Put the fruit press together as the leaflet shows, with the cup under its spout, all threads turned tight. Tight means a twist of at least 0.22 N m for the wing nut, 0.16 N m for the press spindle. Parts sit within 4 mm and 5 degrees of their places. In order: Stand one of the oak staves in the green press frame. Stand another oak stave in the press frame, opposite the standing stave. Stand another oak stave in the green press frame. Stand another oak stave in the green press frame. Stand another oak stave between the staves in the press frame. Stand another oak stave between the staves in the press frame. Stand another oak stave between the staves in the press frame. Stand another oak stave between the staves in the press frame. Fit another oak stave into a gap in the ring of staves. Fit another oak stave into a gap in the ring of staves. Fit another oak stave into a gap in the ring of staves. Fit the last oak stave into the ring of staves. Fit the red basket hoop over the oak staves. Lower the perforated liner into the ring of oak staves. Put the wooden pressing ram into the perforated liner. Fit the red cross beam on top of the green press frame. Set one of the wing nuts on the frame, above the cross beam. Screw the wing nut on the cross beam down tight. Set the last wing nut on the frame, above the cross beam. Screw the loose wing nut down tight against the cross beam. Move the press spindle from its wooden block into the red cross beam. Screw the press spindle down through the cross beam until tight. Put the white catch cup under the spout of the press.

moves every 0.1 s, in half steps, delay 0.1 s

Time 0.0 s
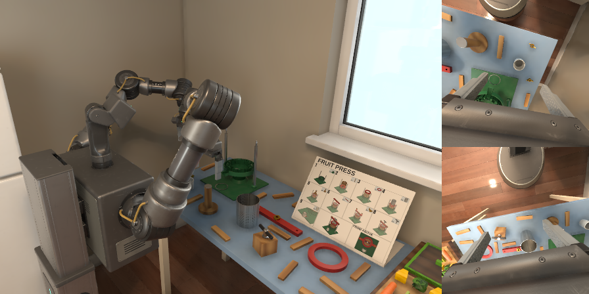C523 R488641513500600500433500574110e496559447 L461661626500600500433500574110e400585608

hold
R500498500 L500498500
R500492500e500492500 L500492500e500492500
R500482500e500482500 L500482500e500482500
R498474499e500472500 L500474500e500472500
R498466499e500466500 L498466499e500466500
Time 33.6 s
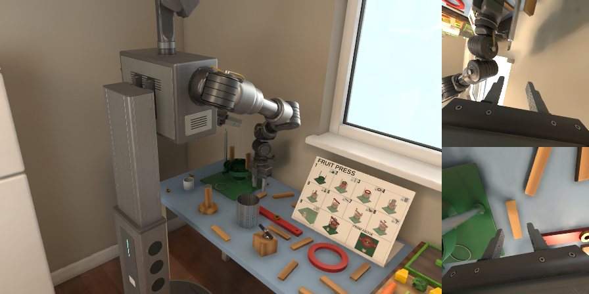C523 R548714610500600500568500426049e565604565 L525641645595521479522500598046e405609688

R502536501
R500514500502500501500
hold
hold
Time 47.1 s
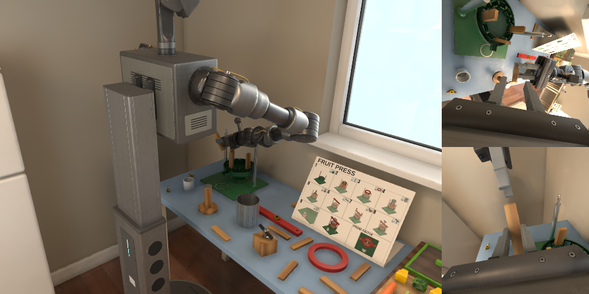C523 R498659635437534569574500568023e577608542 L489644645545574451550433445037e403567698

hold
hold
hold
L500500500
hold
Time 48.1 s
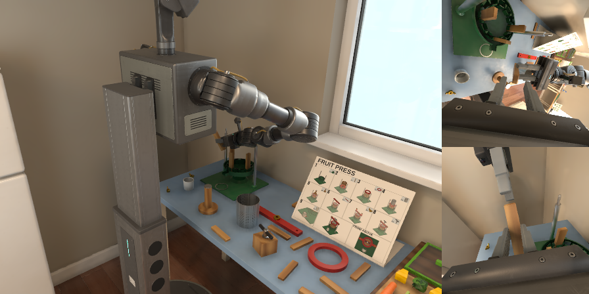C523 R498659635437534569574500567023e578607542 L491648642545575451550433445037e409570698

L512520486
L503508495
L498500499
L498500499500500500463
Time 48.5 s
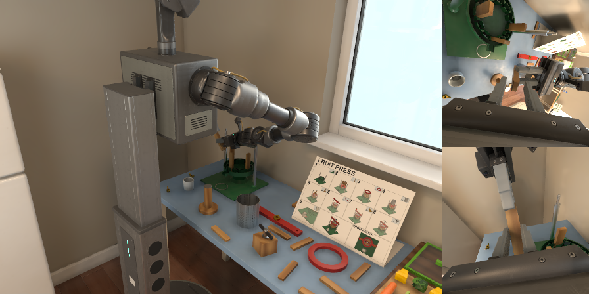C523 R498659635437534569574500567023e578607542 L494651640545575451550433445037e411572698

hold
hold
hold
hold
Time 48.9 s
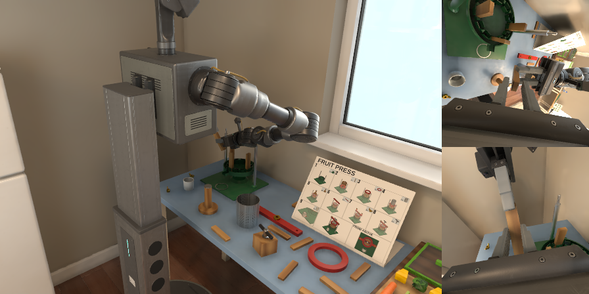C523 R498659635437534569574500567023e578607542 L494651640545575451550433445020e411572698

hold
R498500499500500500523
hold
R500500500
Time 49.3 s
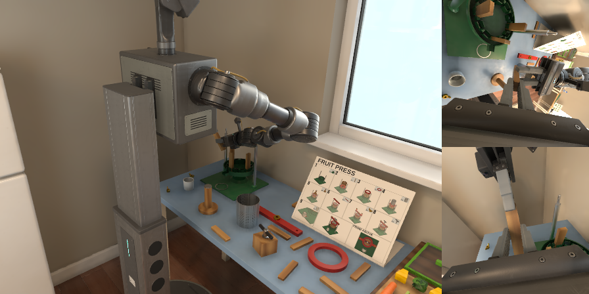C523 R498659635437534570574500567024e578607542 L494651640545575451550433445011e411572698

hold
hold
hold
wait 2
R515492478 L497490510
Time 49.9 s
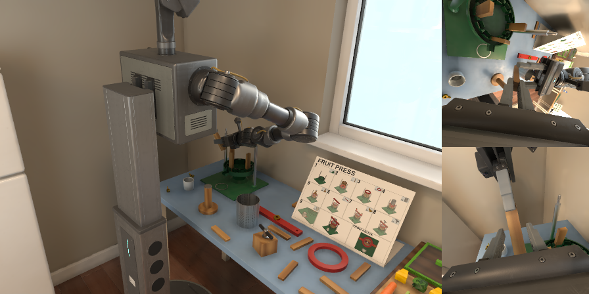C523 R498659635437534569574500567046e577608542 L494651640545575451550433445011e411572698

R529488457 L495482520500498500500
R528496440495500497500 L500480521499494506500
R511510433491500492500 L507486511499488513500
R502528413484502488500e521484456 L524484511497480521500
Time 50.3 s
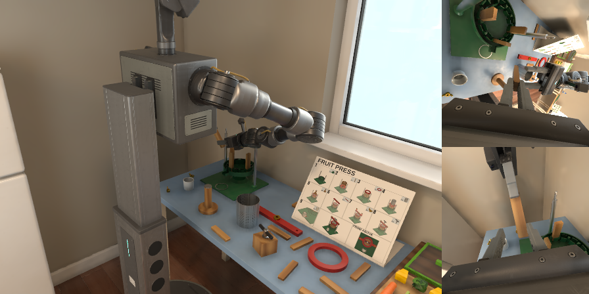C523 R502658625438538569574500567046e582605534 L494648643544576452555435447011e411569698

R499542393481502485500e519488446 L540482519497470529500
R498550376478502483500e516494440 L558482527498460536500
R496552366476502482500e514498436 L574486531498452543500
R496552364476504482500e508504433 L582492534502446545500
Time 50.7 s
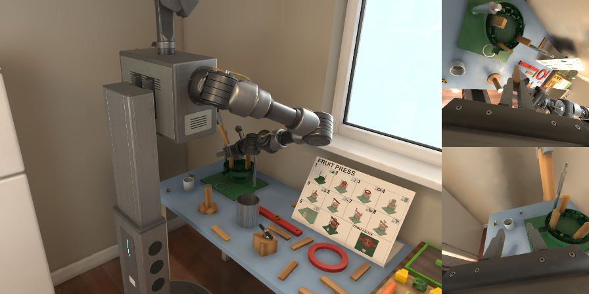C523 R502666605443552564575501566046e585603525 L502645647538583459576447462011e420564698

R496554364476504482500 L586496536503442543500
R496554366474504481500e494524418 L583504536507442541500e622470460
R495556365474502481500e487530410 L578510536508440539500e620478452
R495558368475502479500e483530414 L573522533510438536500e616492447
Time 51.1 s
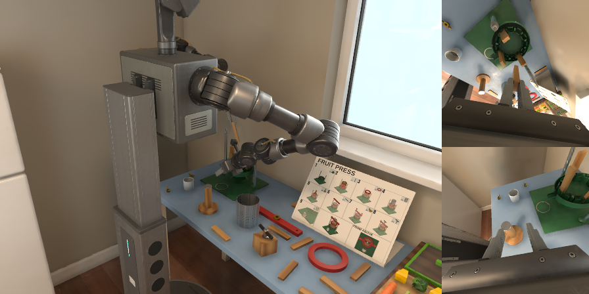C523 R501678575454571554578502563046e585607505 L521646656522594475597477501011e450556690

R497564369475504479500e472536408 L567534532511436534500
R498574376475504479500e464540410 L557550529514436531500
R497584385474504481503e461540427 L548562525516438528500
R499592409476504482500e463542460 L535562520516446521500
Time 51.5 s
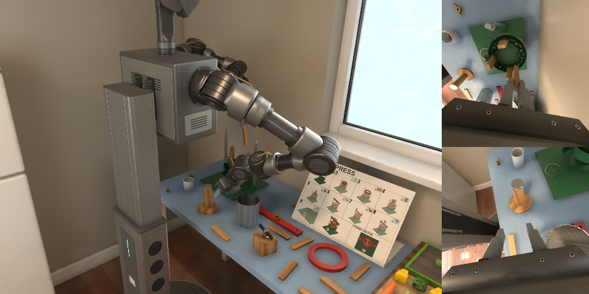C523 R501693550467585542579501561046e578615488 L533654661509599490590496543011e471560677

R500596436480504482504e467544485 L523558516513454517500
R500588461484504484500 L515550513512466511500
R500580472488502489500 L511548509509476508500
R500572484492502493500 L506546506
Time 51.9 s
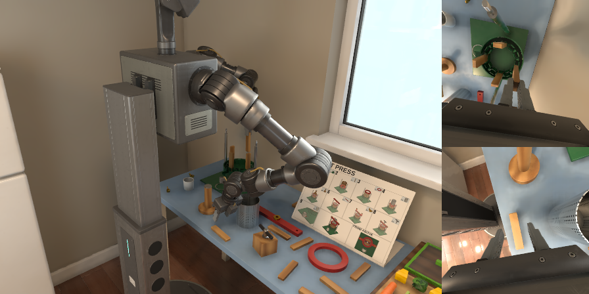C523 R501709540476592533581500559050e574621486 L537664664501600499578500563011e480566669

R501562494 L503542502
R501538498 L502528501500500500500
hold
hold
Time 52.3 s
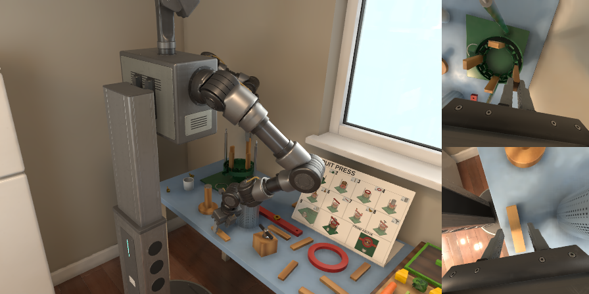C523 R501719538478593531581500559050e569627488 L538671664500600500576500565011e483573666

hold
hold
R500512500 L500514500498500499500
R499524502 L501530498
R497530501 L498536499
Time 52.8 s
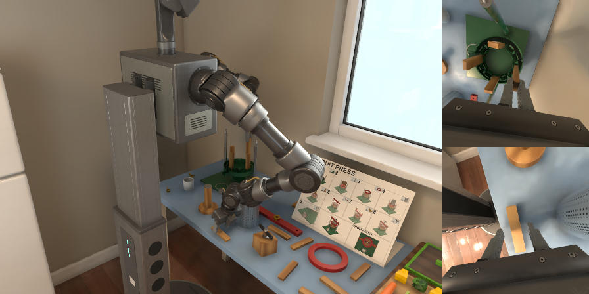C523 R501721538478593531581500559050e569628488 L538673664500600499576500565011e483575665

R497526501 L500530500
R498516499 L500526500
R500506500500500500460 L499528497
R500500500500500500460 L501530498
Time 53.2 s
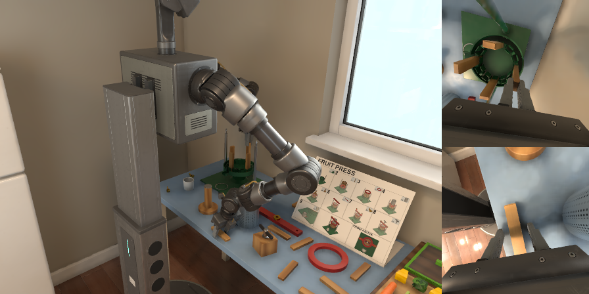C523 R501725538478593531581500559050e567629489 L538679664500600499576500565011e484579664

R500500500500500500460 L500528500
R500500500500500500460 L500520500
R500500500500500500469
hold
